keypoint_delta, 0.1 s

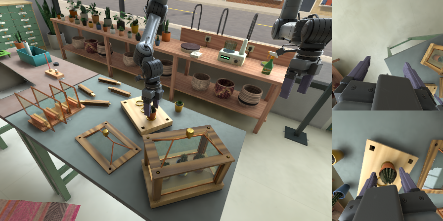R -30 516 665, 1 100 0, -48 0 -88, 64. L 498 310 556, 7 99 -15, -91 0 -43, 94. Base. Camera 607, 5 61 79, 100 -8 0

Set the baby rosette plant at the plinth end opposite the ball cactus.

R502466501500500500500500500 L500500500 B500500500
